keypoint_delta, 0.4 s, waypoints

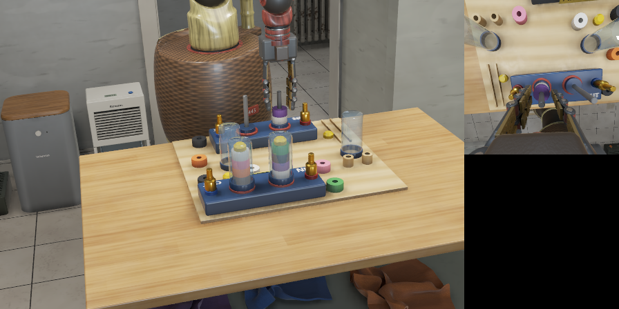R 90 650 1652, 0 100 -1, -98 0 -18, 46. Base. Camera 769, -2 44 90, 100 6 0

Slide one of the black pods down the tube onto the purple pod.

R472428469504501505492500495 B500500500
